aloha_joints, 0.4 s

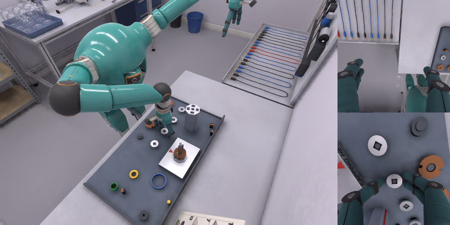R joints 137 70 -111 119 -74 66 89, 442 -167 27, 1 1 -100, -94 33 0, 42, tips 0 -30 145, 12 29 147, -12 29 147. L joints 146 84 -88 81 -66 115 -58, 485 348 301, 0 0 -100, 0 -100 0, 126, tips 0 75 145, 12 -74 147, -12 -74 147. Torso joints 394. Base. Camera 748 -564 728, -38 54 -76, 83 55 -2
[2.542, 1.466, -1.528, 1.418, -1.148, 2.010, -1.009, 1.00, 0.000, 0.075, 0.145, 0.012, -0.074, 0.147, -0.012, -0.074, 0.147, 2.389, 1.219, -1.938, 2.083, -1.291, 1.152, 1.545, 0.33, 0.000, -0.030, 0.145, 0.012, 0.029, 0.147, -0.012, 0.029, 0.147, 0.394, 0.000, 0.000, 0.000]

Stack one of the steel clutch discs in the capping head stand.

[2.542, 1.466, -1.528, 1.418, -1.148, 2.010, -1.009, 1.00, 0.000, 0.075, 0.145, 0.012, -0.074, 0.147, -0.012, -0.074, 0.147, 2.387, 1.219, -1.938, 2.084, -1.294, 1.150, 1.545, 0.29, 0.000, -0.027, 0.146, 0.012, 0.024, 0.147, -0.012, 0.025, 0.147, 0.394, 0.000, 0.000, 0.000]
